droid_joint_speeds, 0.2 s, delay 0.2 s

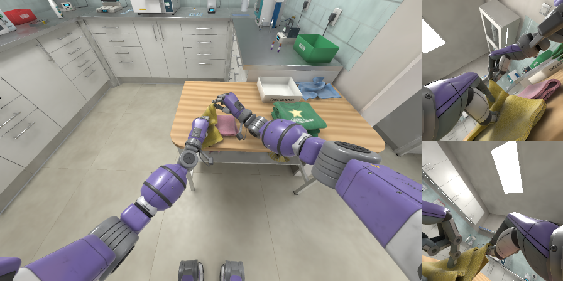R joints 81 23 -81 50 39 42 26, 687 -18 917, 62 67 -41, 27 31 91, 0, tips 15 38 125, 16 53 126, 6 45 63, -10 43 56. L joints 42 11 -37 80 -93 -20 111, 627 17 843, 81 -21 -55, -53 14 -84, 13, tips 15 -27 124, 15 -66 125, 7 -43 75, -10 -40 66. Torso joints 434. Base. Head 0 52. Camera 161 0 1310, 62 0 -78, 0 -100 0

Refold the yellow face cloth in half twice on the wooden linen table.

[0.00, 0.00, 0.00, -0.01, 0.00, 0.00, 0.00, 1.00, 0.000, 0.000, 0.000, 0.000, 0.000, 0.000, 0.000, 0.000, 0.000, 0.000, 0.000, 0.000, 0.03, 0.00, 0.00, -0.03, 0.00, 0.00, 0.02, 1.00, 0.001, -0.038, -0.006, 0.005, 0.041, -0.010, 0.000, 0.000, -0.010, 0.000, 0.000, -0.010, 0.000, 0.000, 0.000, 0.00, 0.00, 0.00]
